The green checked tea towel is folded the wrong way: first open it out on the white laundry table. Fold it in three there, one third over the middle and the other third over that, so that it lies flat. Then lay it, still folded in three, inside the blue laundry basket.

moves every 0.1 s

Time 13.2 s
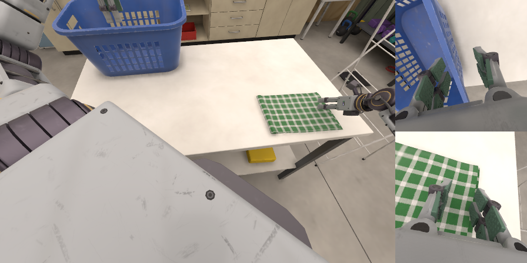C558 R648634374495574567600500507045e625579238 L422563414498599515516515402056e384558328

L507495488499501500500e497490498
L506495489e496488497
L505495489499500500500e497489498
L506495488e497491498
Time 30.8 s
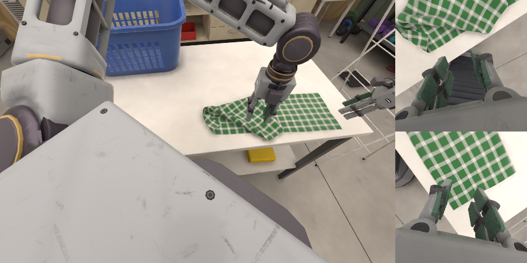C558 R651621354472593524565500576043e621563250 L548600330499600500599501485044e455510351

hold
hold
hold
hold
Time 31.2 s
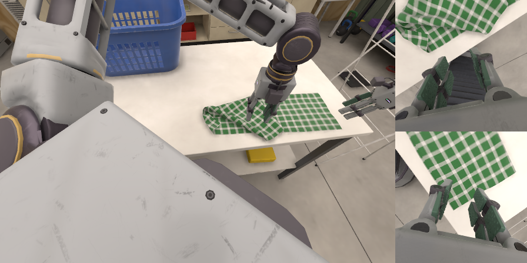C558 R651621354472593524565500576043e621563250 L548600330499600500599501485044e455510351

hold
hold
hold
hold
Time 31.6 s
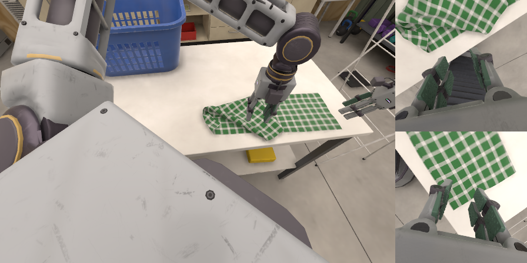C558 R651621354472593524565500576043e621563250 L548600330499600500599501485044e455510351

hold
hold
hold
hold
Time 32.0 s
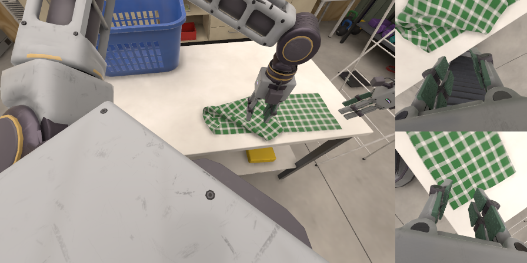C558 R651621354472593524565500576043e621563250 L548600330499600500599501485044e455510351

hold
hold
hold
hold
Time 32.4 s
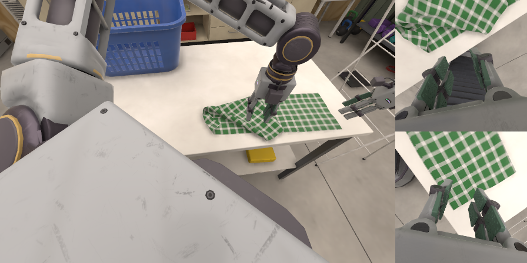C558 R651621354472593524565500576043e621563250 L548600330499600500599501485044e455510351

hold
hold
hold
hold
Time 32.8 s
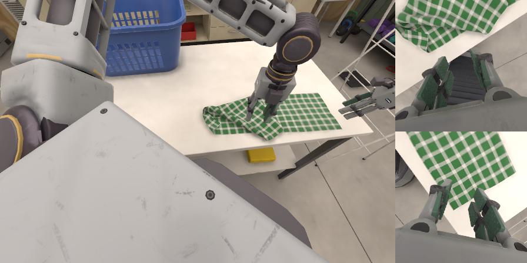C558 R651621354472593524565500576043e621563250 L548600330499600500599501485044e455510351

hold
hold
hold
hold
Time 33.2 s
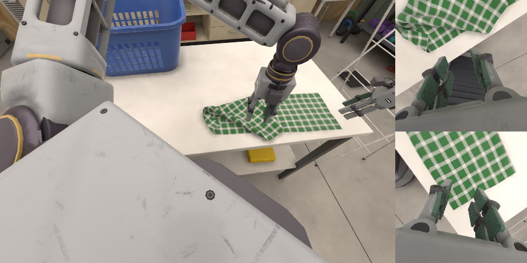C558 R651621354472593524565500576043e621563250 L548600330499600500599501485044e455510351

hold
hold
hold
hold
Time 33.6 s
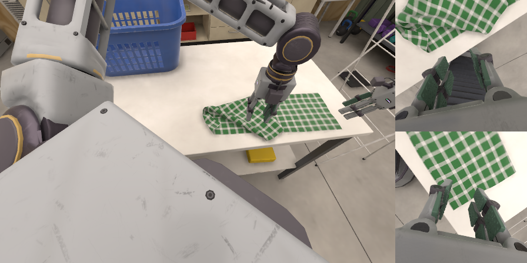C558 R651621354472593524565500576043e621563250 L548600330499600500599501485044e455510351

hold
hold
hold
L499499500
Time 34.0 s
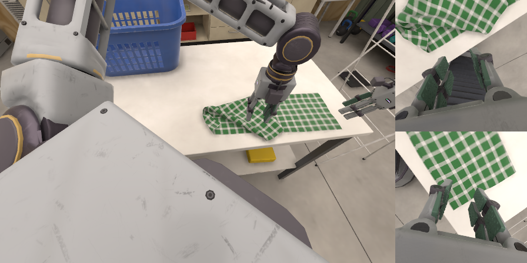C558 R651621354472593524565500576043e621563250 L548600330499600500599501485044e455510351

L498498502
L497497505
L495496508502499500500
L493495512
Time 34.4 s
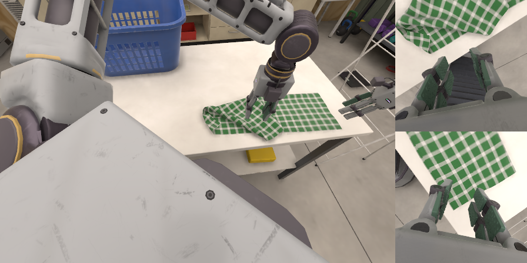C558 R651621354472593524565500576043e621563250 L547599332499600501599501485044e453510351

L491494515503499500500
L489493518503499500500
L487492521504499501500
L485491523504499501500
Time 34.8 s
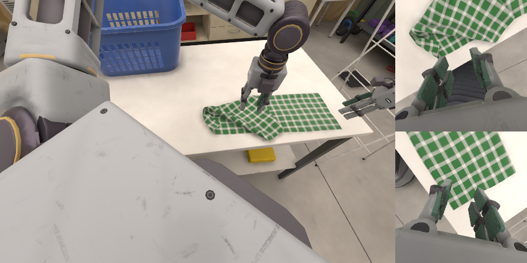C558 R651621354472593524565500576043e621563250 L543597340499600505599502486044e448509350

L483489525504498501500e486495497
L480488527505498501500e484494496
L478487528505498502500e483495496
R498498498 L476487529505498502500e481497496
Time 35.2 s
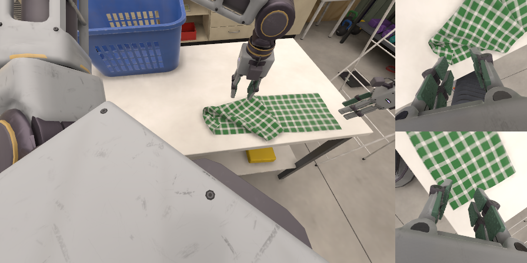C558 R651621354472593524565500576043e621563250 L535593351497599511599504489044e440508348

L474486530505498502500e479497495
L472486530505498502500e477498494
L469485530504498502500e476498493
L467485529504498502500e475500493
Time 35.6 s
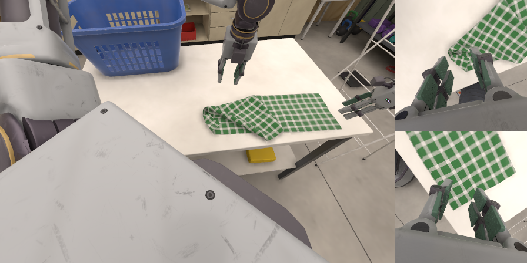C558 R651621354472593524565500576043e621563250 L523588364494598517599507492044e429507345

L466485527504498502500e475501493
L464486526504497502500e475503492
L463487525503497502500e475504492
L462488523502498502500e475507492
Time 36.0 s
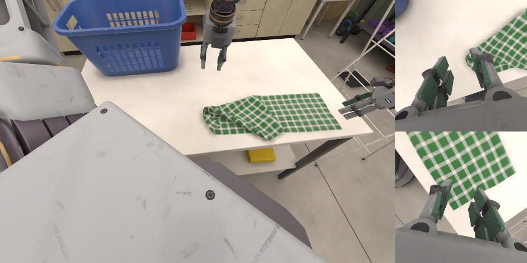C558 R651621354472593524565500576043e621563250 L509583375492597521600509496044e416508341

L462489520501498502500e475508492
L462492517501498502500e477509491
L463494515e477511491
L464496513500499502500e478514492
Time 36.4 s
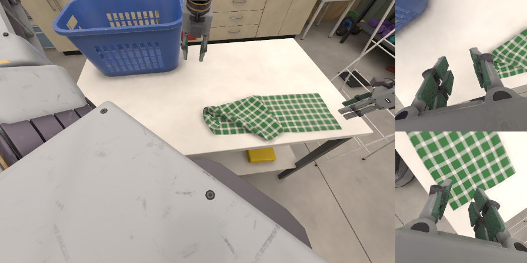C558 R651621354472593524565500576043e621563250 L493580383490597522599511498044e404514337

L465497511e479516493
L467500508499500501500e481517493
L470502505498501501500e482517493
L473504503497502501500e485520495
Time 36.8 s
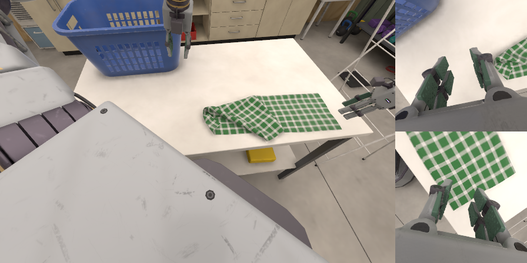C558 R652621355472593524565500576043e621563250 L479580387489597520599511498044e393523333

L476506501497502500500e488521496
L479508500497503500500e489521496
L483509498496504500500e492521498
L486509497496505500500e493520498
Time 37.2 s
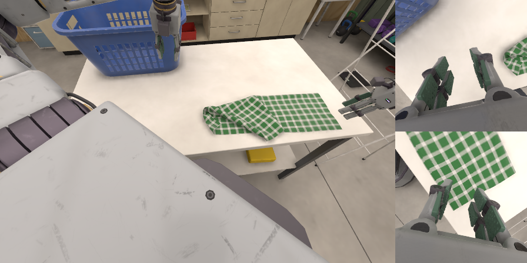C558 R652621354472593524565500576043e621563250 L471584387491598515599510493044e387535331

L489511495496505500500e495520499
L493511494496506499500e496520499
L496512493496506499500
L499511493497507499500
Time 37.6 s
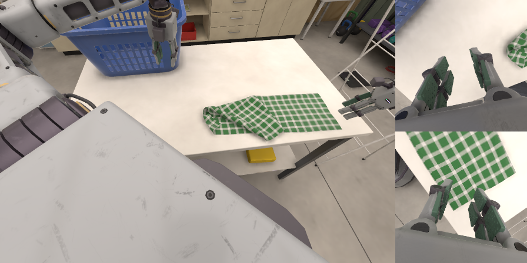C558 R652621354472593524565500576043e621563250 L469589386494599510598508484044e385548331

L501511492497508499500e503518503
L503510491497508499500e504519503
L505510490497508499500e506521504
L507509490497508499500e507523505
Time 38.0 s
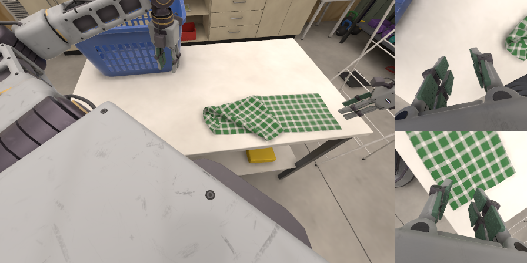C558 R652621354472593524565500576043e621563250 L471594384496600506596505472044e386556332

L509508491497509499500e509524506
L511506491498509499500e510526506
L512505491498509499500
L512504491498508499500
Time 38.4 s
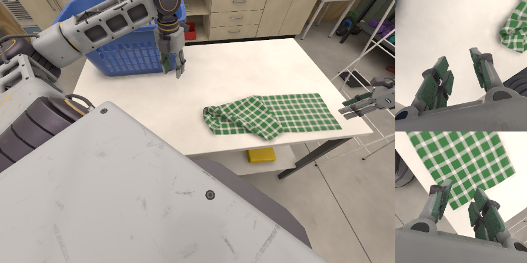C558 R652621354472593524565500576043e621563250 L475598381498600502591503460044e390564334

L513503492499508499500
L513502493499508499500
L512501493499507499500
L511501493499506499500
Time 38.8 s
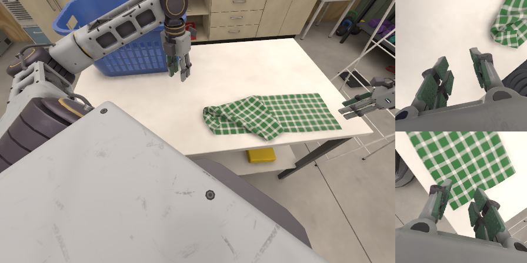C558 R652621354472593524565500576043e621563250 L480599379499600501587501451044e394570336

L511500494500506499500
L510500494500506500500
L508499495500505500500
L507499495500504500500
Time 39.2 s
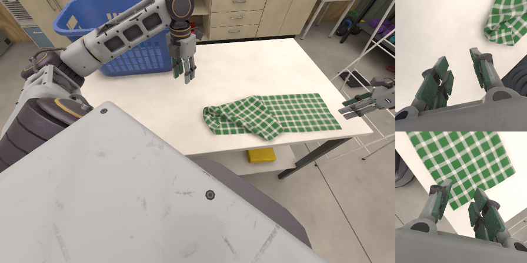C558 R652621354472593524565500576043e621563250 L485600377500600500582500443044e398574338

L505499496500503500500
L504499496
L502498497500501500500
L501498498
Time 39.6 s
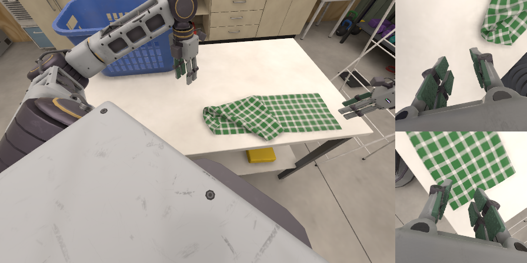C558 R651621354472593524565500576043e621563250 L487600376500600500580500440044e399576339

hold
hold
hold
hold
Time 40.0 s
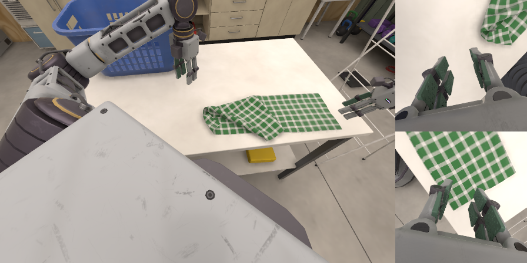C558 R652621354472593524565500576043e621563250 L487600376500600500580500440044e399576339

hold
L500498497
hold
hold
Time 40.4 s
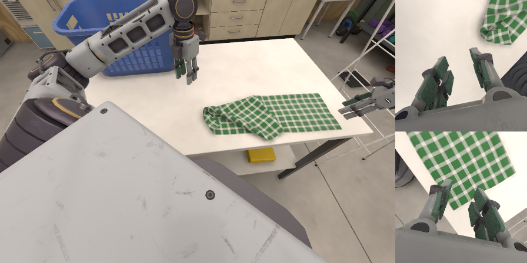C558 R652621354472593524565500576043e621563250 L487600376500600500580500440044e399576339

hold
R491499496
R482499494
R474499492499501499500
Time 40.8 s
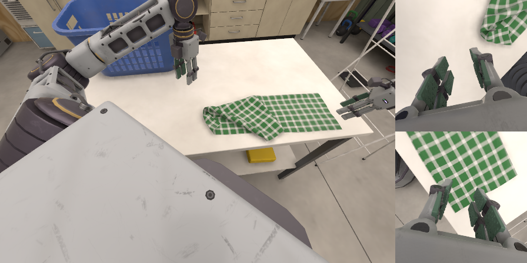C558 R649621354472593524565500576043e624564246 L487600376500600500580500440044e399576338

R469499491
R463499490499501498503
R457500489498501498500
R451500489498502498500
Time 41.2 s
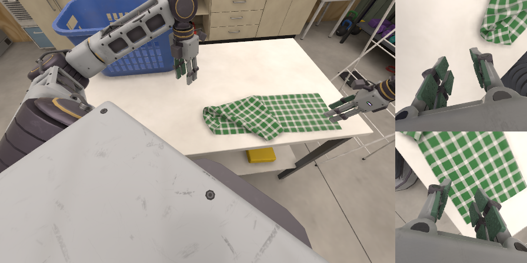C558 R633622350475594523567499574046e630566237 L487600376500600500580500440044e399576339

R447500488498502499500
R445500487497502499500
R443501487497502498500
R444500487498502498500
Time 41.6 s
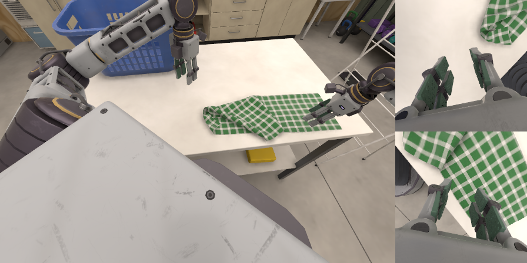C558 R611623345479596520569500572046e632566232 L487600376500600500580500440044e400576339

R443500487498501498500
R443500487497501498500
R443500487497502498500
R446500488498502498500
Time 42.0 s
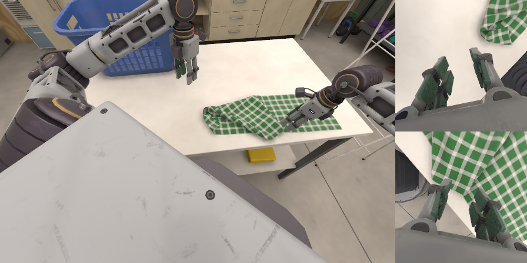C558 R587624340483597517571500570046e631567234 L487600376500600500580500440044e400576339

R453500489498501499500
R463500491498501499503
R476500493
R485499495
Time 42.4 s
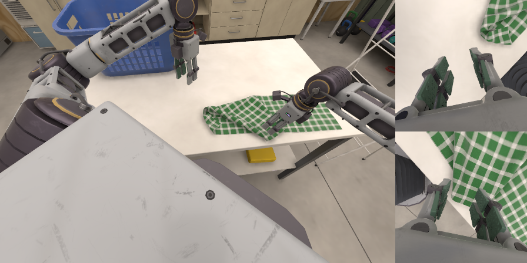C558 R571624336486598516572500569049e629567239 L487600376500600500580500440044e400576339

R494499497
R498498498500500500500
R500498499
hold
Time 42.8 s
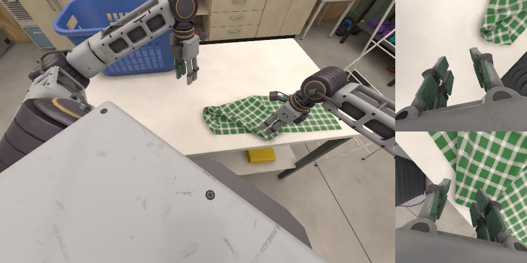C558 R569624336486598515573500569049e628567239 L487600376500600500580500440044e400576339

hold
hold
R500500499
R498507500500499500500
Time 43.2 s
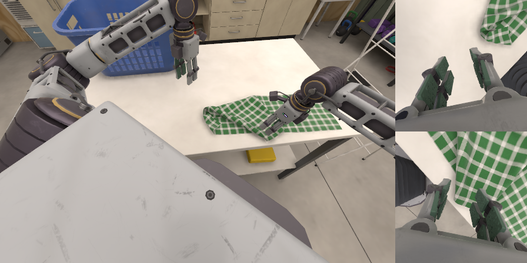C558 R569625336486598515573500569049e628567239 L487600376500600500580500440044e400576339

R496515501500497500500
R495523502500496500500
R496526503500496500500
R496524502500497500500
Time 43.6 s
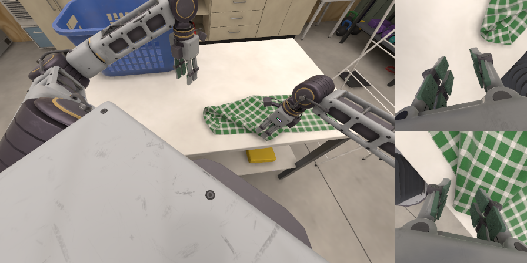C558 R568634337485598514569500572049e626571241 L487600376500600500580500440044e400576339

R498518501
R500509499
hold
hold
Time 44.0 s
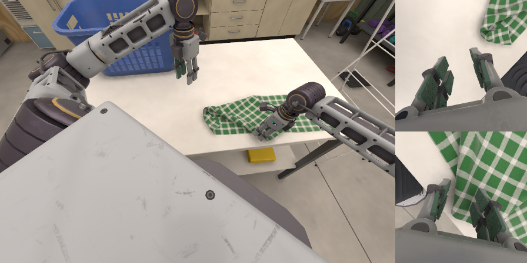C558 R567639338485598514568500573049e625573242 L487600376500600500580500440044e400576339

hold
hold
R500499499
R500501499
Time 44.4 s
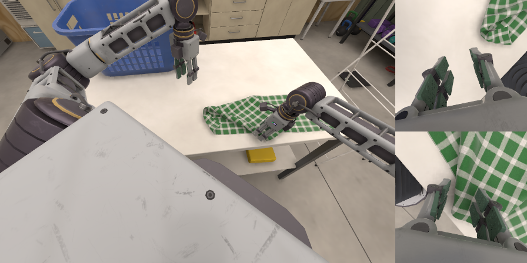C558 R567639338485598514568500573049e625573242 L487600376500600500580500440044e400576339

R500504498
R500505498
R500504499
R500504499
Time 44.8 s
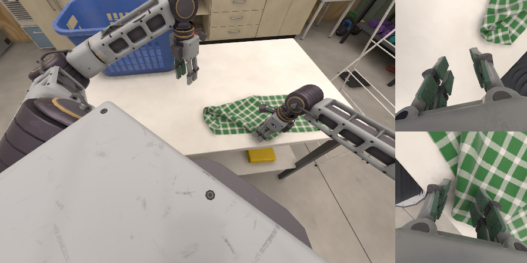C558 R567641338485598514568500573049e625574242 L487600376500600500580500440044e400576339

R500504499
R500498499
R500498498
hold
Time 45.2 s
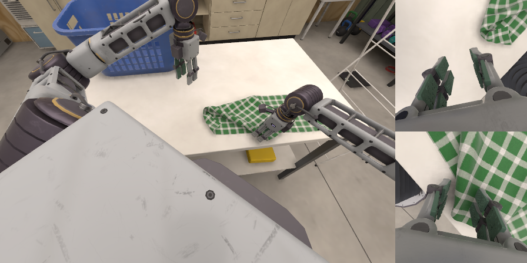C558 R567641338485598514568500573049e625574242 L487600376500600500580500440044e400576339

hold
hold
hold
hold
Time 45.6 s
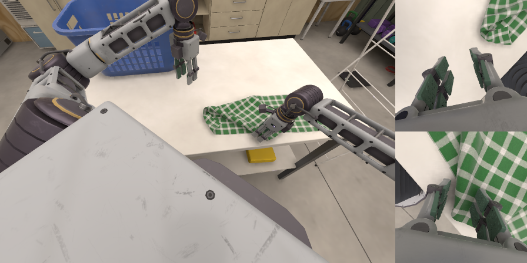C558 R567641338485598514568500573049e625574242 L487600376500600500580500440044e400576339

hold
R500500499
hold
R500501498500500500460
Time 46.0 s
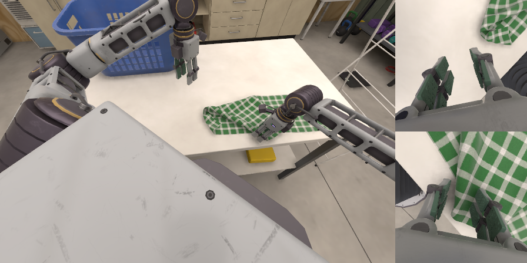C558 R567641338485598514568500573049e625574242 L487600376500600500580500440044e400576339

R500501499500500500460
R499500499500500500460
R498501499500500501490
R498500499500500501494
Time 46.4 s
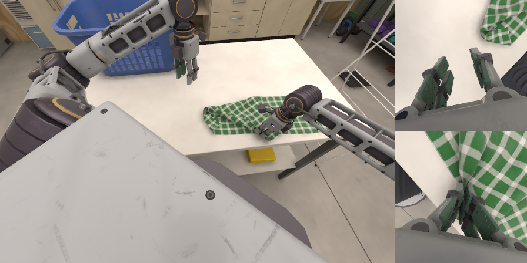C558 R567642338485598514568500573005e624574242 L487600376500600500580500440044e400576339

R500500499
R501501498500499500492
R501500498500499500495
hold
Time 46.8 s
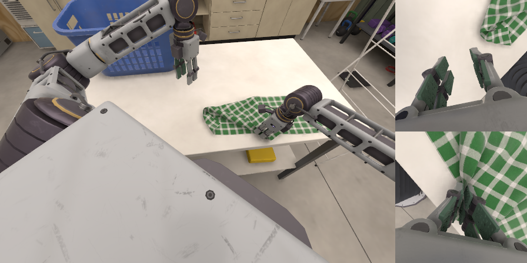C558 R567642338485598514568500574003e624574242 L487600376500600500580500440044e400576339

R501500498
hold
hold
hold
